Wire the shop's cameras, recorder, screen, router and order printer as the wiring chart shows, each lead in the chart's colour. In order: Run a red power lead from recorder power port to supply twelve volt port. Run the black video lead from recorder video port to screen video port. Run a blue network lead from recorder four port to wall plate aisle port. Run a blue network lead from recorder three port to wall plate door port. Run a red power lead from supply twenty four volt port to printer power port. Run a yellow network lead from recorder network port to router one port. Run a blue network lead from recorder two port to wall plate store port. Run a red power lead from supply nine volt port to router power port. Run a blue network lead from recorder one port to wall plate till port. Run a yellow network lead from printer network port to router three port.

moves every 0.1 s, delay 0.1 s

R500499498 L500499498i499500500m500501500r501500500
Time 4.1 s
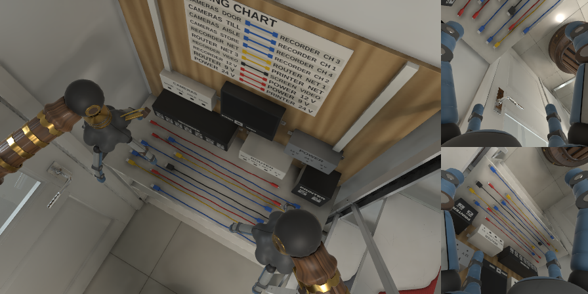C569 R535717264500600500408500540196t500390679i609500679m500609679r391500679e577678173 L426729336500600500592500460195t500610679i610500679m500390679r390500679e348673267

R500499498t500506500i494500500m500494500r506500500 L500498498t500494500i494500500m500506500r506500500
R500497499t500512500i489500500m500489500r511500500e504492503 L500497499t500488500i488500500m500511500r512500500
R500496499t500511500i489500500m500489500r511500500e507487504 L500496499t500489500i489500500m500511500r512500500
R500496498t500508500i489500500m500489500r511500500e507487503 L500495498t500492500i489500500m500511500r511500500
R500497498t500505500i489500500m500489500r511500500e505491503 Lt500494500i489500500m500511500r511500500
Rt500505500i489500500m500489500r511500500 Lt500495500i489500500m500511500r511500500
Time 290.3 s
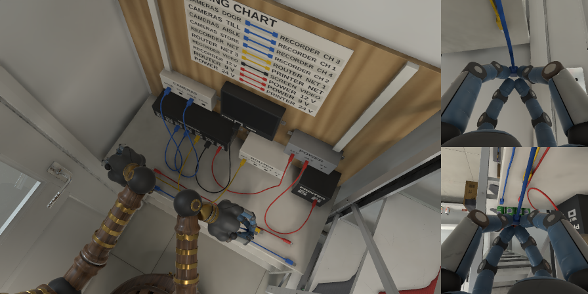C569 R525781281569571485565450557007t500484678i519506678m501511674r489499674e477761194 L407781343450571549488550414010t500519678i520498678m501489674r490501674e385764230

R477471491499482497500i487493493 L498474481502517503500
R476474498499483498500 L500481485502517502500
R474478506499483498500 L503488490501517501500e465498498
R474482518499482499500 L508493499500518500500e473498501
R476484526499482500500 L512497507499518500500e482498501
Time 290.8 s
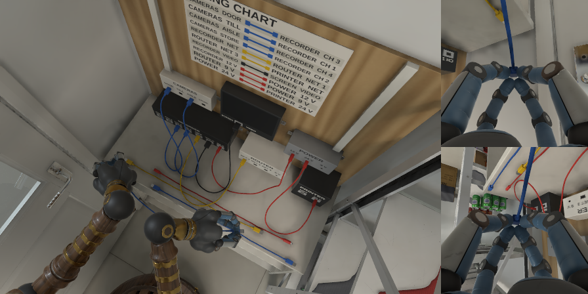C569 R511767281572569509540448576007t500484678i519506678m501510674r490499673e476764182 L408770336467568565459552425008t500518678i520498678m502490673r491502673e362765226

R478485532500482500500t500508496i488492494m499497498r503501498 L514499511499518500500
R479486533501482500500 L516499513500518500500
R479486532500482501500m499496498r504501498 L515499512500518500500
R478485531500482501500 L514499510500518499500
R476486529500482500500i487492493 L513500509500519499500
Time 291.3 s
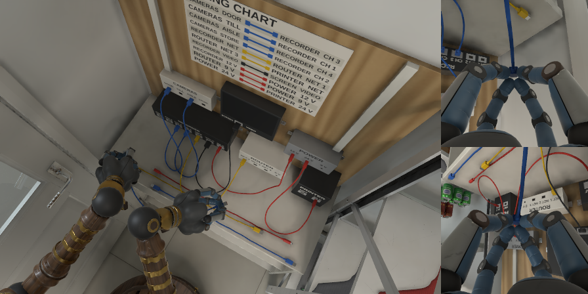C569 R498759300565569532512449585007t500484678i519506678m502510674r490498673e474763189 L417770343490569571436550442008t500518678i520498678m502490673r491502673e356764227

R475488527500482500500 L511502508500519500500
R473490525500482501500 L510504507500518500500
R472491523499481501500 L508506505500518500500
R471494521499481501500 L506510503500518500500e479495502
R470496519499482501500 L505512506500518500500e483496504
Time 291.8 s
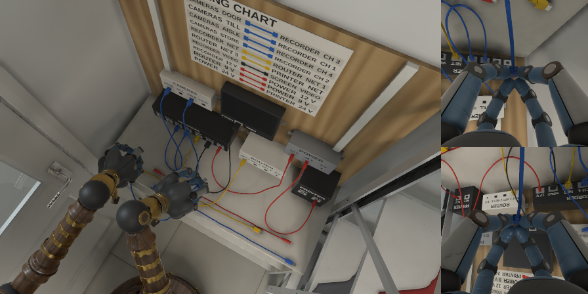C569 R482753316550570550482451586007t500484678i519506678m502510674r490498674e472761196 L423773347514570570420550467008t500518678i520498678m502490673r491502673e350763226

R471498516498484501500 L510515517499516500500e504501506
R476500515498486501500e494497507 L515516527499514501500
R487502519499489501500 L519516531500511501500i487509494
R497503522499493500500 L519517530501507500500
R504503522500496500500i487491493 L517518528501504500500
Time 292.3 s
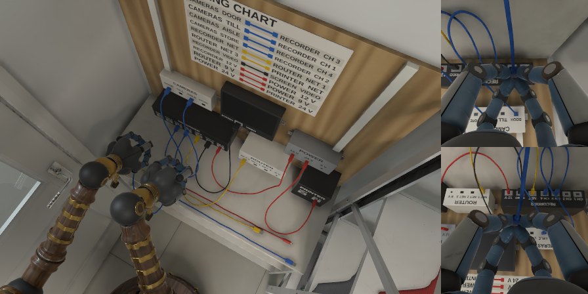C569 R470753327536573559462454580007t500484678i519506678m502510674r490498674e469759201 L431782360531571563413548488008t500518678i520498678m502490673r491502673e357764230

R507503522500497501500 L516519527500502500500
R510503520 L515519526e563497504
R512503518 L514518524e552494508
R510503515 L511515522
R507502511 L510511515
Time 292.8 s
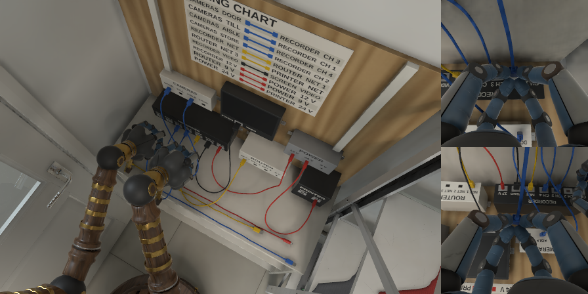C569 R474756339534573559459455579007t500484678i519506678m502510674r490498674e470756209 L439793375533572561413548491008t500519678i520498678m502490673r491502673e389764232

R504500505i488491494m498497498r503502498 L505505507
Rt500506497i492491496m498500500r500502500 Lt500491496i487502493m498503499r503498499
R500499497501500500500 Lt500493497i490502495m498500501r500498501
Rt500505497i493491496m499501500r499502500 Lt500496498i494503497m498496502r496498502
Rt500504498i495492498m499503502r497501502 Lt500497499i495505498m498497502r497498502
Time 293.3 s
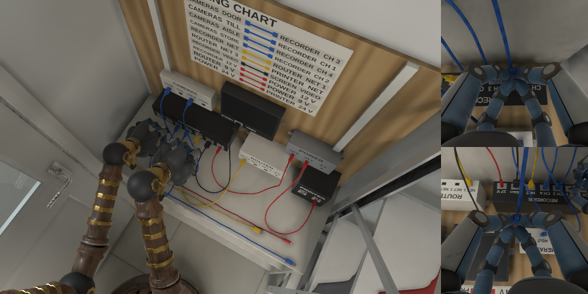C569 R475756342533573560459454579008t500483678i520505678m501511674r489499674e470755210 L441795379533571562413548491008t500517678i519495678m502489674r490502674e396762234

hold
R502499499
hold
R501499498
hold
hold
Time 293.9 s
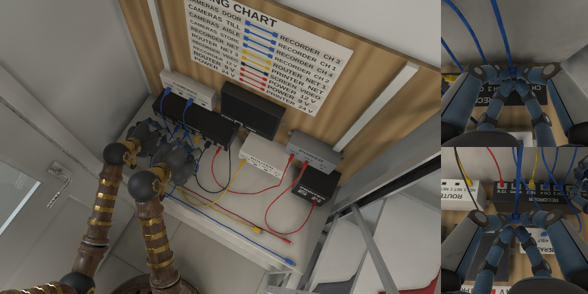C569 R475756342533573560459454579012t500483679i521503679m500513676r487500676e470755210 L441795379533571562413548490012t500518679i520495678m500487676r487500676e396762234

hold
Ri493495497
L502499502500501501500t500495498i493505497m500502500r502500500
L506498509500502502500m500502499r502500499
L509497513500502502500t500495497i492505496m500502499
L508497512500501502500t500494497i491505496m500503499r503500499
L506497509t500493496i489505495m499504498r504499498
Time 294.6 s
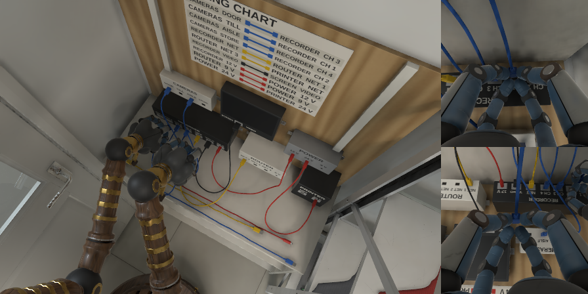C569 R475756342533573560459454579012t500483679i521503679m500513676r487500676e470755210 L443795383533572561412546493010t500517679i520495678m501488675r488501675e402760238

Rt500504498i492496496 L504498505t500494497i491505496m499502499r502499499
L502498502500500500500t500495498i492505497m499501500r501499500
L502498502
L502499502
Lt500493497i489505495m499504498r503499498
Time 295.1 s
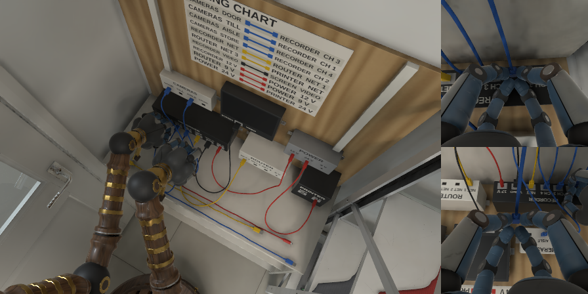C569 R475756342533573560459454579012t500483679i521504679m500513676r487500676e470755210 L445794386532573561411545493009t500517679i520495679m501488676r489501676e407758241

Lt500492496i487505494m499505497r505499497
Lt500491495i486505493m499507496r507499496
Lt500490495i484505492m499508496r508499496
Lt500489494i482505491m498509495r509498495
Lt500482490i474506484m498517489r517498489
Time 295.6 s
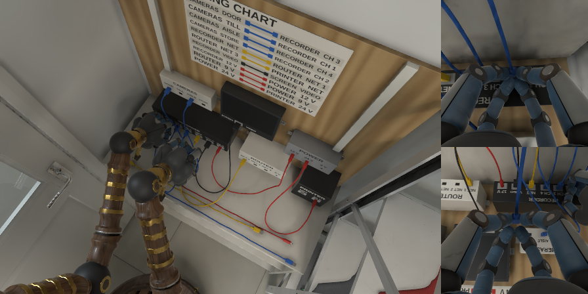C569 R475756342533573560459454579012t500483679i521504679m500513676r487500676e470755210 L445794387532573560411545493006t500516678i519494678m502491675r491502675e408758241

Lt500477486i467506478m498524483r523498483
L501499501t500477485i467506477m498524481r523498482
Ri493497497 L502500502i467506477r522498483
L502500502m498525482r521498484
hold
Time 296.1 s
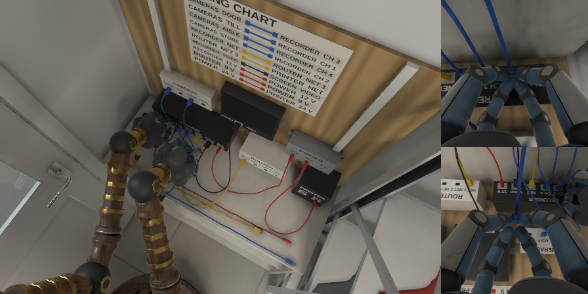C569 R475756342533573560459454579012t500483679i521504679m500513676r487500676e470755210 L445794387532573561411545493004t500515678i518493678m503491674r494502673e408758242

hold
hold
L502500502e509496504
L502501504
L503502505
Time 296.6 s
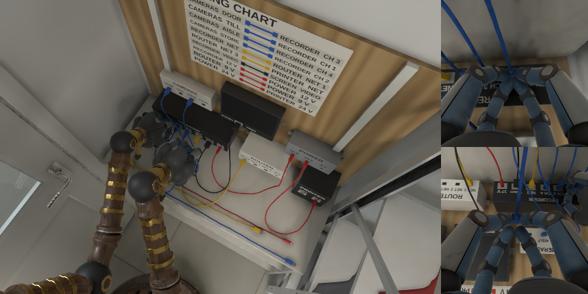C569 R475756342533573560459454579012t500483679i521504679m500513676r487500676e470755210 L445794387532573560411545493004t500515678i518493678m503491674r495502673e409757242

L503503505
L504503506
L504504507
L504504508
L504504509
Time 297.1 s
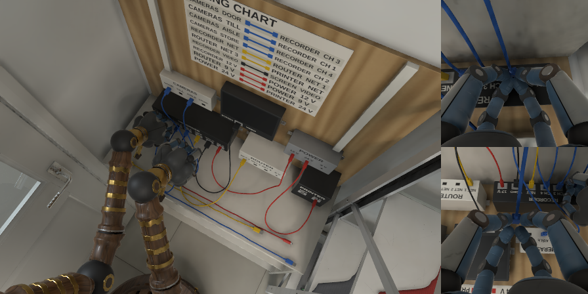C569 R475756341533573560459454579012t500483679i521504679m500513676r487500676e470755210 L446794388532573560411545493004t500515678i518493678m503491674r495502673e411756243

hold
hold
hold
L502503502
L500503499t500480487i470504480m496521485r517498487
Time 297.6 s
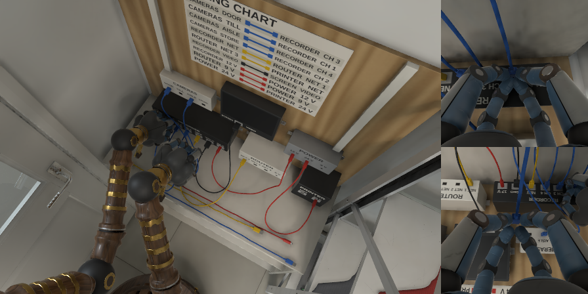C569 R475756341533573560459454579012t500483679i521504679m500513676r487500676e470755210 L446795389532573560411545493004t500515678i518494678m504491674r495502672e412756244

L500503499t500486491i478504486m496513491r509498493
Lt500499497i494504495m497497499r494498501
Lt500507500i505504500m497486504r483498505
Lt500509501i507504501m497485505r483498506
L501500499t500508502i507505502m498487505r483498507
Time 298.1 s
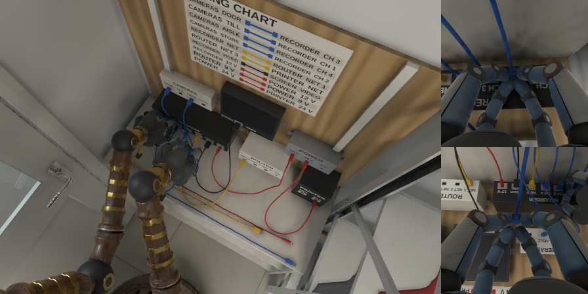C569 R476757342533573560459454579012t500483679i521504679m500513676r487500676e470755210 L446795389532573561411545493014t500520677i520494677m502486674r490502673e410757243

L501498499t500505501i506506502m498486505r481497507
L497494493i505505501m498484506r479497507
L492489486499499499500i502502500m497484505r480496506
L485487477499498498500m498489503r485497504
L478488470i499499499m500501499r497499500e468512482
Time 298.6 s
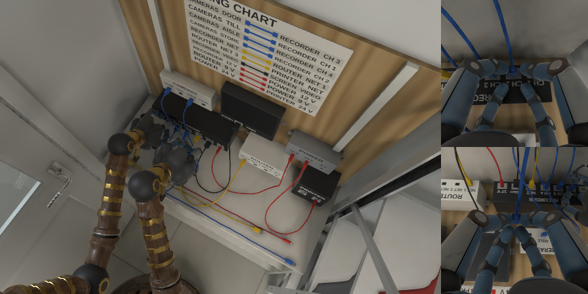C569 R476757342533573560459454579012t500483679i521504679m500513676r487500676e470755210 L443793384532573561412546491039t500527679i528501679m499468681r467499681e407758240

L475489470499500499500i499499500m501506498r506501498e460512483
L475492472499500499500r508501498e450510487
R499499500 L474494473r506501499
R495498504 L475494474500500499500
R490496507 L476494474m500501500e441501491
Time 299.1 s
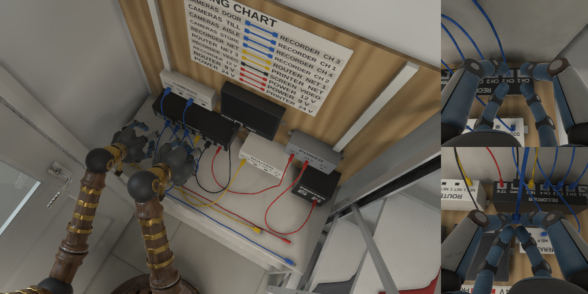C569 R475756342533573560459454579012t500483679i521504679m500513676r487500676e470755210 L430788369532572561413547490035t500527679i527500679m500472679r472500679e379765231

R487495510 L474493472r501500500e451498486
R486494518500499500500 L469493467499500499500e448494481
R489495526 L471493469
R496497531i492497496m500499499r501500499 L478493482500500499500
R505499532t500506497i491497495m500498498r502500498 L487494495
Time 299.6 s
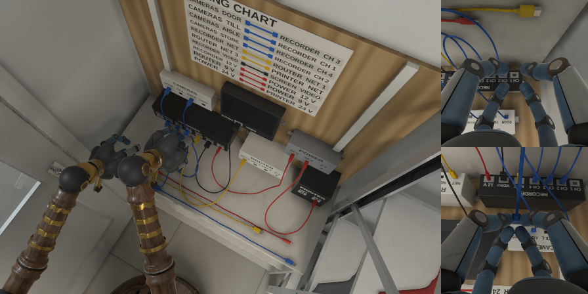C569 R468754353533573560458455579012t500483679i521504679m500513676r487500676e467751219 L415784354532572562413548489034t500527679i527500679m500473679r473500679e347762222

R513502531i489497495m500497498r503500498 L494495501
R516503529t500507496i489496494m500496498r504500498 L497496501
R517502527t500508496i488495494m499495498r505501498
R515501525t500509495i487494493m499494497r505501497
R513501521m499495497r505501497 L499499498
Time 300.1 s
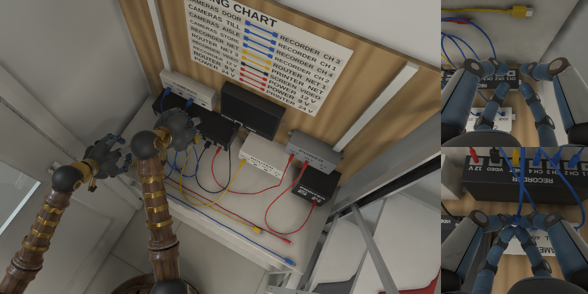C569 R475756371533573559459455579008t500484678i519507677m501511674r490499674e468742231 L412783354533572562413549489034t500527679i527500679m500473679r473500679e344762221

R510501514
R506500506
Rt500507496i490493494m499497498r502501498
Rt500505497i492493496m499500500r500501500
hold
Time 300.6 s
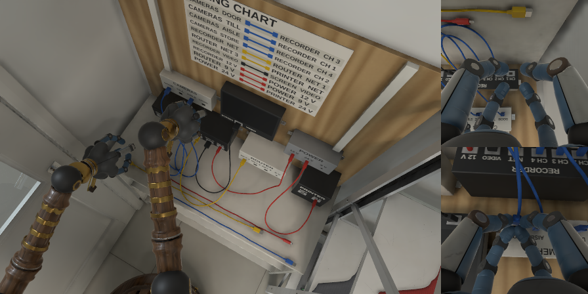C569 R478757376533573560458455579007t500484678i519506677m501510674r490499674e469739236 L412783354533572562413549489034t500527679i527500679m500473679r473500679e344762221

hold
hold
Rt500503498i496493498m499503501r497501501
hold
Ri496493498r498501501
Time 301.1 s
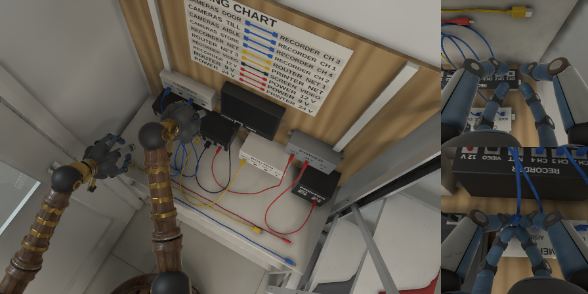C569 R478757376533573560458454579011t500483678i520505678m501513675r488499675e469739236 L411783354533572562413549489034t500527679i527500679m500473679r473500679e344762221

Ri495494498
R501499501500499499500t500505498i493495497m500499500r501500500
R503498504499498497500
R505497507499497497500
R506497509499497497500
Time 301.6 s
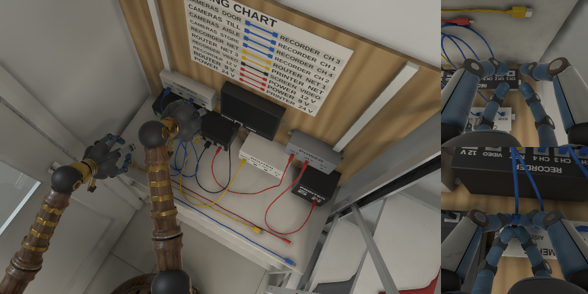C569 R479756378534573560455456578011t500482679i520504678m500513675r487500675e470738237 L411783354533572562413549489034t500527679i527500679m500473679r473500679e344762221

R506499508498498498500
R505498507499499499500
R504498505
R503499503
R502499502
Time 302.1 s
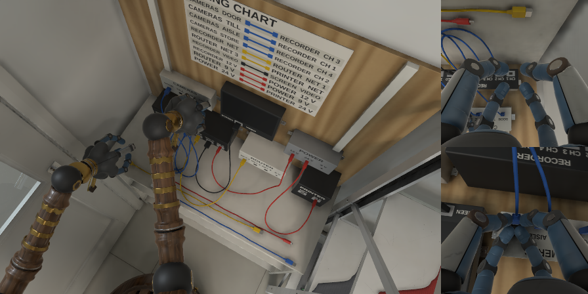C569 R481756383534573559452459578011t500483679i520504678m500513675r487500675e471734241 L412783354533572562413549489034t500527679i527500679m500473679r473500679e344762221

R502498502
R502498501
hold
Rt499506496m500498499r501500499
Rt499508496i491495496m500497498r503500498
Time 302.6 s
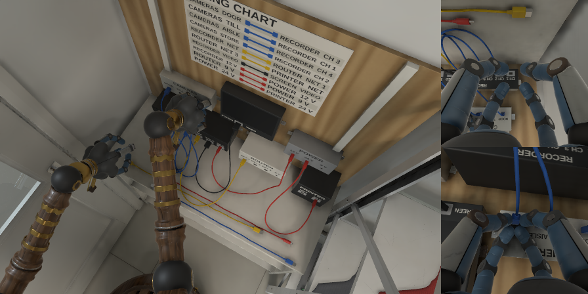C569 R482756384534573559452459578011t500482679i520504678m500513675r487500675e471733242 L411783354533572562413549489034t500527679i527500679m500473679r473500679e344762221

Rt499509495i488495494m500495497r505501497
Rt499514492i480495489m500488493r512501493
Rt499521487i471495481m499479486r521501486
R501499500t499522486i469493480m498479485r521501485
R502500501t499521486i470493480
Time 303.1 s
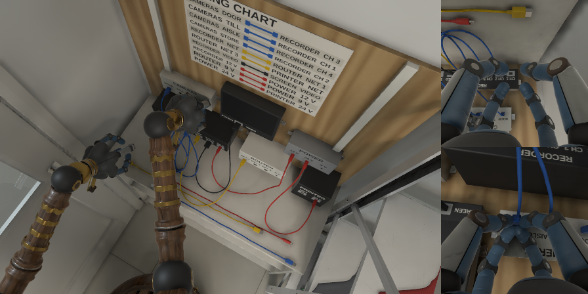C569 R482756384534573560452459578006t500485677i518506677m502510673r494498672e471733242 L411783354533572562413549489034t500527679i527500679m500473679r473500679e344762221

Rm497479485
R503500501t499521487i471492481
hold
R503501501
hold
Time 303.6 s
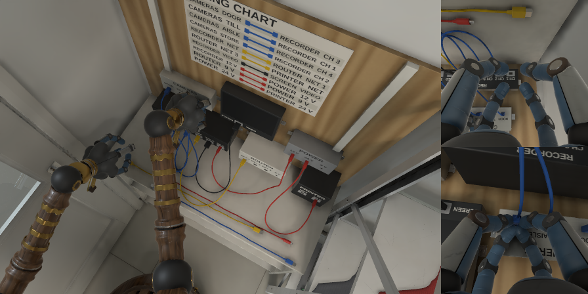C569 R482756385534573559452459578005t500485677i518507677m502509673r494498671e471733243 L411783354533572562413549489034t500527679i527500679m500473679r473500679e344762221

Rt499521487i471491481m498479485
hold
hold
R503501501
R504501502
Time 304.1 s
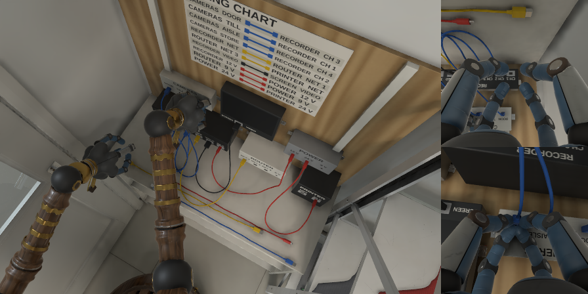C569 R482756385534573559452459578005t500485677i518506677m502509673r494498671e471733243 L411783354533572562413549489034t500527679i527500679m500473679r473500679e344762221

R504502503t499521487i471490481
R505503504
R506503505
R506503505
R506504506t500521486i470494479
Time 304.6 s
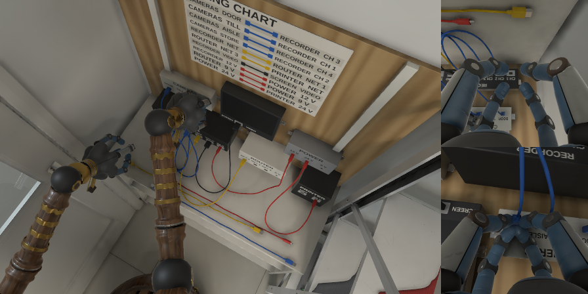C569 R482756386534573559452459578005t500484678i518506677m503509673r494497671e471732244 L411783354533572562413549489034t500527679i527500679m500473679r473500679e344762221

R507504507501500500500
hold
hold
R504504501 L501499500
R502504498t500516491i477496486m498484490r513502491 L501499501
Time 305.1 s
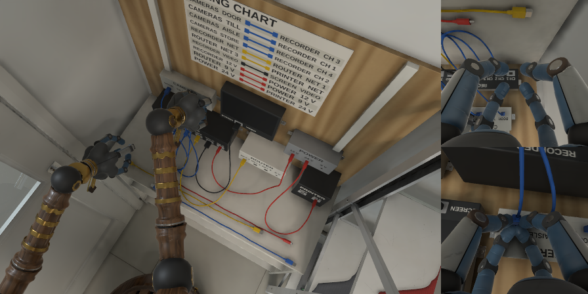C569 R483756386534573560452459577005t500484677i517506677m503509673r494497671e471731244 L411783354533572562413549489034t500527679i527500679m500473679r473500679e344762221

Rt500506497i492498496m499494497r505501497
Rt500499500i500499500m500500499r499500500 L501499499
Rt500499500i501500500m500501500 L501499498
Rt500498500i501499500m500501500r499500500
Rt500498500i502499500m500502500r498500500
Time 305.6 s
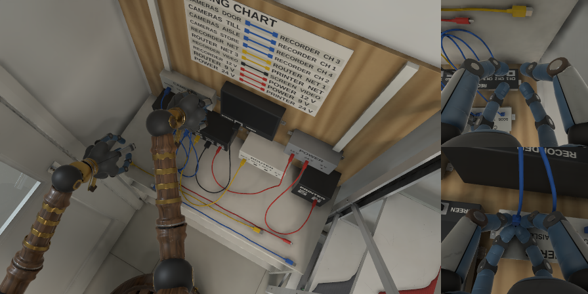C569 R483756386534572560452458577010t500482678i520507678m503511673r493497672e471732244 L412783355533572562413549489034t500527679i527500679m500473679r473500679e345762222

Rt500497499i503499499r496501500
hold
Rr495501501
Ri499500500r495501502
R501499497t500500502i501494502m497508506r483503509
R497494490500501502500t500502502i499494502m497507506r484503509
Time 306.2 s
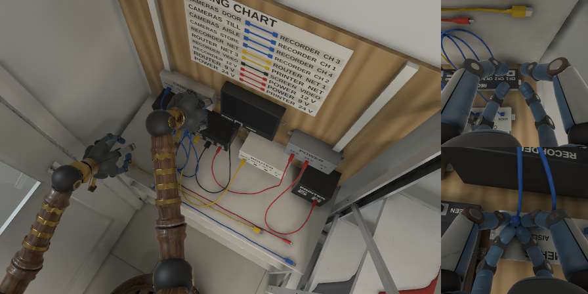C569 R483757386534572560452459577015t500479677i522506677m503513673r492497670e471732243 L412783355533572562413549489034t500527679i527500679m500473679r473500679e345762221

R494489482501503503500t500502501i501495501
R491488471502503504500t500505497i492498496m499494497r504502499
R488489461502503504500t500511493i482499490m500483490r518500491
R489493452502503502500t500499501i500500501m500502501r499500501
R492496448502502501500t500497502i505500502m500504502r495500502
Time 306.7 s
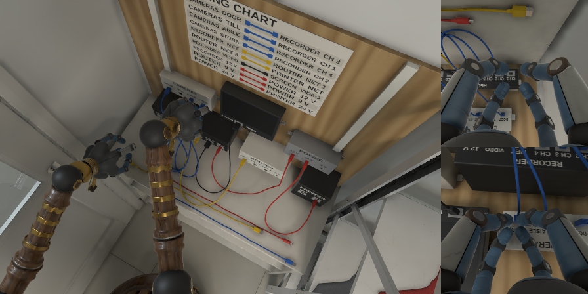C569 R479752374533573561457454578008t500485675i515500675m500512675r486500675e470740235 L412783355533572561413549489034t500527679i527500679m500473679r473500679e344762221

R498500446501502502500t500501500i498500499m500497499r502501499
R505502446t500498501i502500502m500505502r498500502
R512504447500502500500t500497502
R517506449m500507503r496500503
R520507450500501500500
